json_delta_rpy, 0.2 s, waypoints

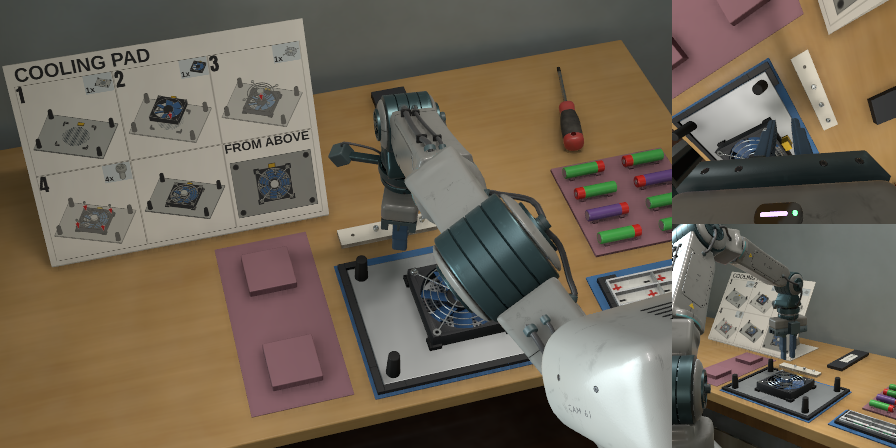R 551 332 73, 1 -1 -100, 100 -9 1, 20. Base. Camera -353 355 1181, 64 5 -77, 7 -100 -1

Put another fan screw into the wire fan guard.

{"arm": {"position": {"x": 14.7, "y": 9.3, "z": -0.2}, "rotation": {"roll": 0.0, "pitch": 0.0, "yaw": 26.5}}}
